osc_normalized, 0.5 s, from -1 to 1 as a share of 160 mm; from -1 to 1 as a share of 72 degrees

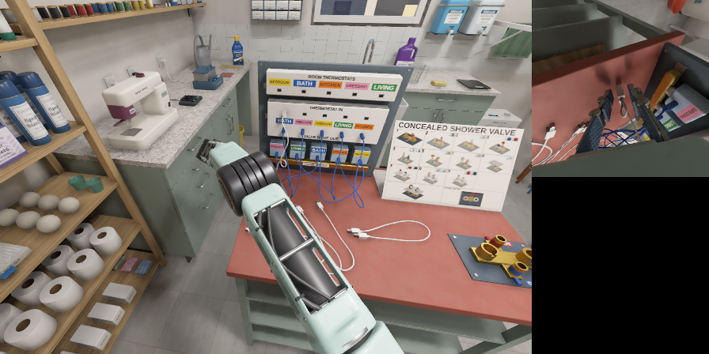R 680 269 46, 45 -53 -72, 89 24 39, 34. Base. Camera 4 149 636, 76 13 -64, 17 -99 0

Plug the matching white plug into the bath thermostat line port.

[0.013, -0.019, -0.030, 0.000, 0.000, 0.000, 1.00, 0.000, 0.000, 0.000]
